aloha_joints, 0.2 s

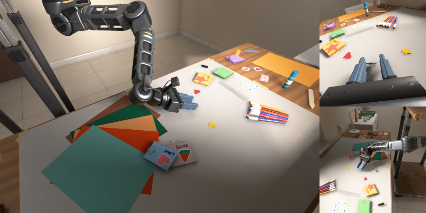R joints 49 99 118 83 138 93 -120, 575 -677 31, 86 -31 -41, -34 -94 0, 36. Torso joints 89. Camera 216 -990 468, 38 60 -71, 83 -56 -2
[0.847, 1.726, 2.055, 1.450, 2.403, 1.624, -2.100, 0.39, 0.089]

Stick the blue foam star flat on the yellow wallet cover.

[0.850, 1.720, 2.057, 1.456, 2.405, 1.632, -2.109, 0.39, 0.089]
